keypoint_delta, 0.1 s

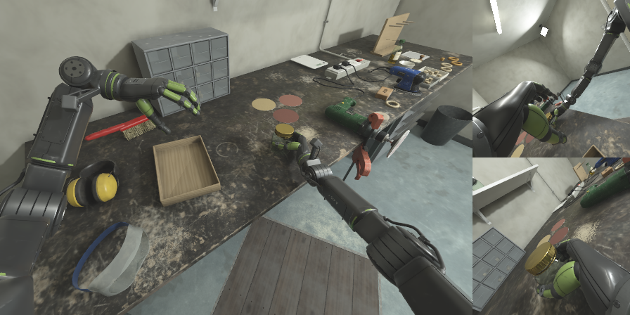R 171 508 621, -77 17 61, 62 0 78, 67, tips 18 6 125, 20 88 126, 4 88 125, -13 90 121, -28 88 109. L -137 286 418, 59 81 -5, -81 59 2, 85, tips 15 3 124, 21 -97 126, 4 -97 125, -12 -98 122, -28 -98 106. Camera 561, 0 70 71, 100 0 0

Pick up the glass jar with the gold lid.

R500495500509501510489501488t497532495i500488500m500488498r500496500l501497501 L499502501499502502505495495t500500500i500500500m500500500r500500500l500500500
